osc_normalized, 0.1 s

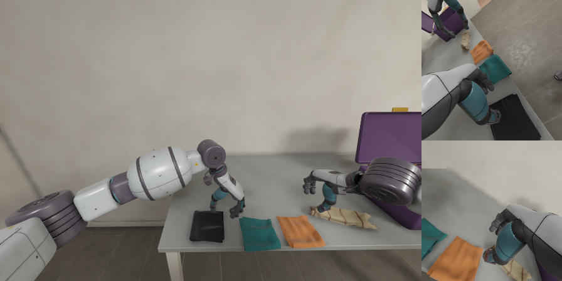R 670 -391 958, 15 0 -99, 99 0 15, 55, tips 21 20 153, 30 96 154, 6 96 155. L 672 -50 894, 1 28 -96, 0 96 28, 58, tips 22 -19 153, 30 -97 155, 6 -97 155. Base. Head 0 24. Camera 240 0 1389, 91 0 -41, 0 -100 0

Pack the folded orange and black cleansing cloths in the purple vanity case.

[0.000, 0.000, 0.000, 0.000, 0.000, 0.000, 0.06, 0.000, 0.000, 0.000, 0.000, 0.000, 0.000, 0.000, 0.000, 0.000, 0.001, 0.052, -0.001, -0.089, 0.001, -0.001, 0.03, 0.000, 0.000, 0.000, 0.000, 0.000, 0.000, 0.000, 0.000, 0.000, 0.000, 0.000, 0.000, 0.000, 0.000]
